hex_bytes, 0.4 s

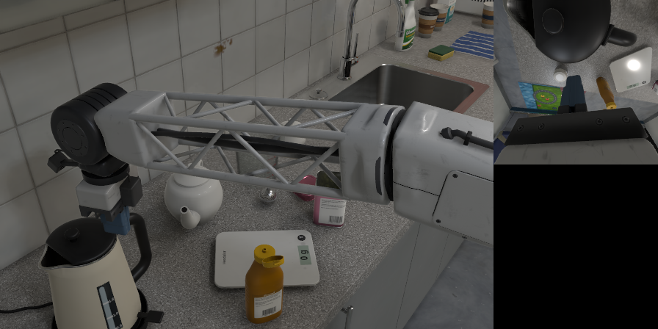R -217 535 628, -1 100 0, 27 0 96, 0. Camera 802, -1 56 83, 100 1 0

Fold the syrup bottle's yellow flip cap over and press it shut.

32C8888E77FC80B50DFF4
